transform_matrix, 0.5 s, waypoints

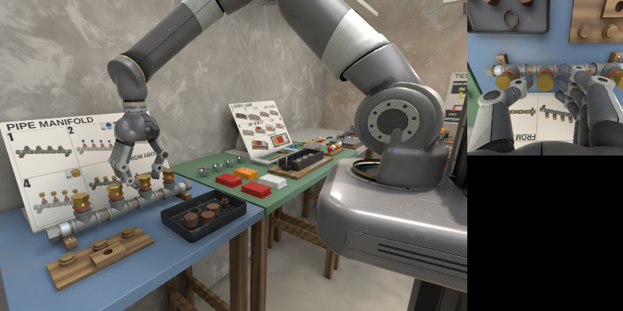R 644 64 962, 0 0 -100, 32 95 0, 45, tips 0 -36 176, 30 33 178, 0 33 178, -30 33 178. Base. Camera 119 510 1199, 45 -85 -27, -88 -47 -1
matrix: -0.947 0.321 -0.001 0.644 0.321 0.947 0.000 0.064 0.001 -0.001 -1.000 0.962; gripper: 0.045; thumb: 0.000 -0.036 0.176; index: 0.030 0.033 0.178; middle: 0.000 0.033 0.178; ring: -0.030 0.033 0.178
base: 0.000 0.000 0.000

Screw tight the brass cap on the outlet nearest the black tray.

matrix: -0.754 -0.656 0.001 0.644 -0.656 0.754 -0.001 0.064 0.000 -0.001 -1.000 0.961; gripper: 0.038; thumb: 0.000 -0.029 0.176; index: 0.030 0.029 0.178; middle: 0.000 0.029 0.178; ring: -0.030 0.029 0.178
